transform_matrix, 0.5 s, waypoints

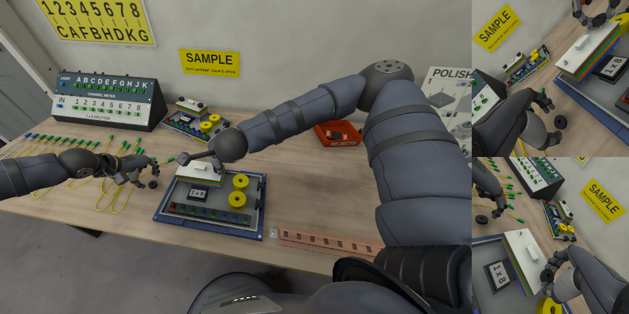R 474 -52 896, 0 0 -100, 100 8 0, 23, tips 15 28 124, 24 67 125, 6 66 125, -10 43 56, -22 41 51. L 534 193 838, 0 0 -100, -77 64 0, 44, tips 15 -17 125, 24 -76 125, 6 -76 125, -10 -40 66, -21 -39 59. Base. Head -15 48. Camera 126 -20 1332, 65 -17 -74, -26 -97 0
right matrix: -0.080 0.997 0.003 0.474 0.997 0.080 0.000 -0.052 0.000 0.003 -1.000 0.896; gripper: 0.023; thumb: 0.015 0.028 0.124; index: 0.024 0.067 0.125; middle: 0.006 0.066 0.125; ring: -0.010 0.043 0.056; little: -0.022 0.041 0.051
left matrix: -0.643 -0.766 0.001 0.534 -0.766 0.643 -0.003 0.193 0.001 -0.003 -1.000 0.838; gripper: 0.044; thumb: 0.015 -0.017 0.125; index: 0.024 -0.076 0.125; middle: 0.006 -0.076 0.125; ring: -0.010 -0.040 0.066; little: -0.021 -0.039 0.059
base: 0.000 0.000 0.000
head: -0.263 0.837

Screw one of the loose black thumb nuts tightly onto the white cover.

right matrix: 0.673 0.740 0.001 0.475 0.740 -0.673 -0.003 -0.051 -0.002 0.003 -1.000 0.891; gripper: 0.008; thumb: 0.016 0.041 0.120; index: 0.023 0.060 0.124; middle: 0.006 0.059 0.123; ring: -0.010 0.044 0.056; little: -0.021 0.041 0.051
left matrix: -0.643 -0.766 0.001 0.534 -0.766 0.643 -0.002 0.193 0.001 -0.002 -1.000 0.838; little: -0.021 -0.039 0.060
